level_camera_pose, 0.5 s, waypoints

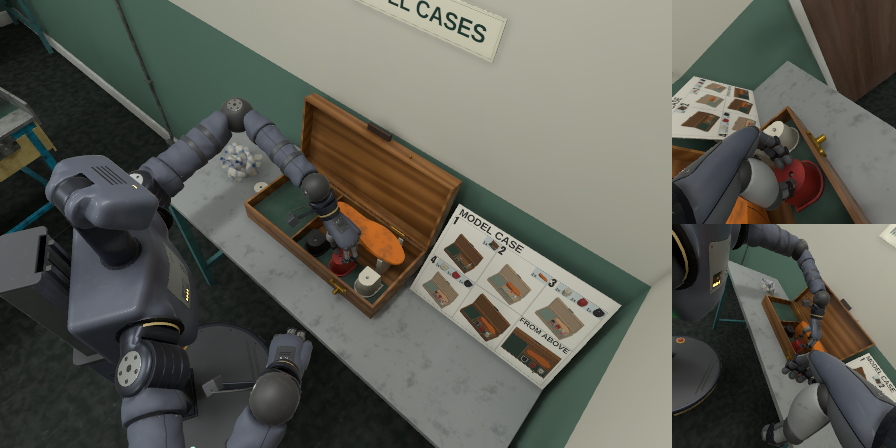R -98 851 264, 0 100 0, 4 0 100, 76, tips 15 1 125, 21 92 126, 4 93 126, -12 93 122, -27 92 108. L 18 1018 629, 1 100 0, -72 1 69, 18, tips 14 -30 124, 24 -63 125, 6 -64 125, -10 -40 66, -21 -39 60. Base. Camera 1122, 0 81 59, 100 0 0
R476713316500600500504500600076t500500500i500500500m500500500r500500500l500500500 L505755407501600500428501569018t500500500i500500500m500500500r500500500l500500500 B500500500

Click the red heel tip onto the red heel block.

Rl500502500 L499751414500600499437500578079t503530501i500465499m500469499l500500499
